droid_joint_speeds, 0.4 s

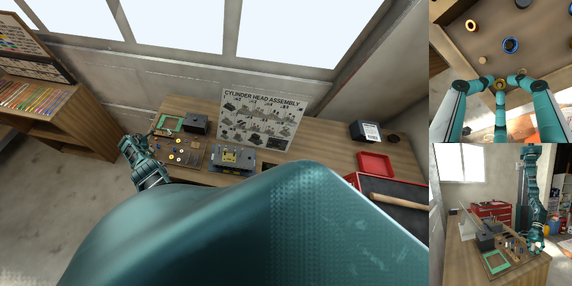R joints -4 39 34 -26 -39 -139, 625 11 885, 0 0 -100, -93 36 0, 28, tips 0 -22 153, 20 11 153, -19 11 152. Torso joints 837. Base. Head -39 61. Camera 81 -41 1714, 37 -30 -88, -63 -77 0

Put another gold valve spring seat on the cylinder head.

[0.00, 0.03, -0.07, -0.03, 0.04, 0.04, 0.82, 0.000, 0.007, 0.000, -0.005, -0.002, 0.000, 0.007, -0.003, -0.001, 0.000, 0.000, 0.000, 0.000, 0.00, 0.00]
